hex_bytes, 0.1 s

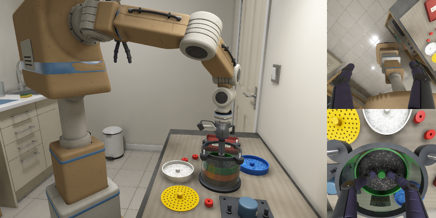R 201 369 671, 0 100 0, 25 0 97, 26, tips 0 -22 146, 0 21 147. L -221 23 1124, 0 100 0, 67 0 -75, 126, tips 0 75 146, 0 -74 147. Base. Camera 467, 0 25 97, 100 2 0

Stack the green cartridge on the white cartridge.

800800800800800800DA48008188008007E7800800800800800800800000800800800800800800800800800
